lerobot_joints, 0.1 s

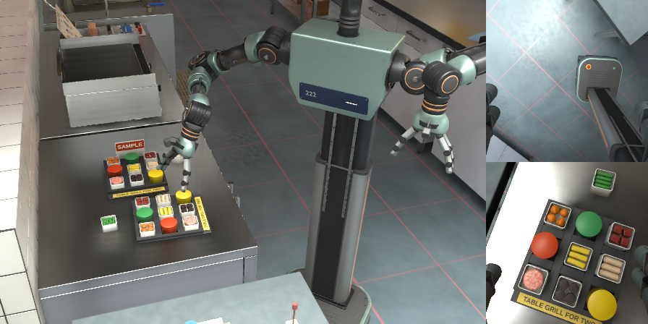R joints -20 63 127 32 -77 151, 421 -425 191, 40 -22 -89, -43 -90 3, 126, tips 0 -73 145, 12 72 147, -12 72 147. L joints 13 121 139 -60 77 -48, 314 326 442, 0 0 -100, 0 -100 0, 126, tips 0 75 145, 12 -74 147, -12 -74 147. Torso joints 890. Base. Camera 1633 475 1226, -74 -39 -55, -47 88 2
{"right_j1.pos": -20.1, "right_j2.pos": 62.7, "right_j3.pos": 127.2, "right_j4.pos": 32.4, "right_j5.pos": -76.8, "right_j6.pos": 150.9, "right_grip.pos": 100, "right_thumb_x.pos": 0.0, "right_thumb_y.pos": -73.3, "right_thumb_z.pos": 145.3, "right_index_x.pos": 11.5, "right_index_y.pos": 72.3, "right_index_z.pos": 146.9, "right_middle_x.pos": -11.5, "right_middle_y.pos": 71.7, "right_middle_z.pos": 146.7, "left_j1.pos": 12.6, "left_j2.pos": 120.7, "left_j3.pos": 138.8, "left_j4.pos": -59.6, "left_j5.pos": 76.7, "left_j6.pos": -48.3, "left_grip.pos": 100, "left_thumb_x.pos": 0.0, "left_thumb_y.pos": 75.1, "left_thumb_z.pos": 145.4, "left_index_x.pos": 11.5, "left_index_y.pos": -74.1, "left_index_z.pos": 146.5, "left_middle_x.pos": -11.5, "left_middle_y.pos": -74.1, "left_middle_z.pos": 146.5, "t1.pos": 890.0, "forward.pos": 0.0, "left.pos": 0.0, "turn_left.pos": 0.0}

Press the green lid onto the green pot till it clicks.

{"right_j1.pos": -22.6, "right_j2.pos": 62.1, "right_j3.pos": 133.7, "right_j4.pos": 25.8, "right_j5.pos": -79.8, "right_j6.pos": 159.8, "right_grip.pos": 100, "right_thumb_x.pos": 0.0, "right_thumb_y.pos": -72.4, "right_thumb_z.pos": 145.8, "right_index_x.pos": 11.5, "right_index_y.pos": 72.5, "right_index_z.pos": 147.3, "right_middle_x.pos": -11.5, "right_middle_y.pos": 71.0, "right_middle_z.pos": 146.8, "left_j1.pos": 12.2, "left_j2.pos": 121.2, "left_j3.pos": 138.7, "left_j4.pos": -59.4, "left_j5.pos": 76.1, "left_j6.pos": -48.5, "left_grip.pos": 100, "left_thumb_x.pos": 0.0, "left_thumb_y.pos": 75.1, "left_thumb_z.pos": 145.4, "left_index_x.pos": 11.5, "left_index_y.pos": -74.1, "left_index_z.pos": 146.5, "left_middle_x.pos": -11.5, "left_middle_y.pos": -74.1, "left_middle_z.pos": 146.5, "t1.pos": 890.0, "forward.pos": -0.1, "left.pos": 0.0, "turn_left.pos": 0.0}
